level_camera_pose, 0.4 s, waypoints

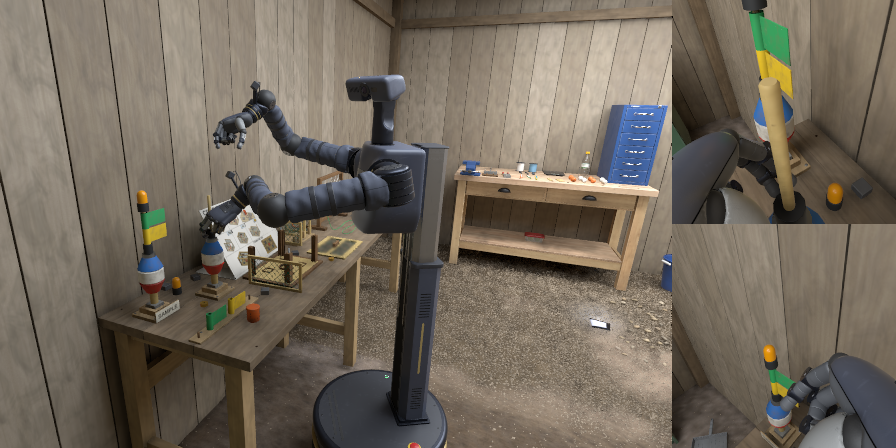R -341 133 1286, 4 76 -64, -100 0 -5, 33, tips 15 14 124, 15 79 125, 7 44 74, -10 40 66, -21 39 60. L -423 433 1310, -41 86 28, 57 1 82, 38, tips 15 -20 124, 24 -73 125, 6 -73 125, -10 -41 66, -21 -39 60. Base. Camera 1428, 1 29 96, 100 -2 0
R415533572504576436400500495033t500500500i500500500m500500500r500500500l500500500 L394608578459586528557501582038t500500500i500500500m500500500r500500500l500500500 B500500500

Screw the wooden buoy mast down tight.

R415533571t499501500 L394608577459587528557500582036t500497500i500503500m500502500l500500499
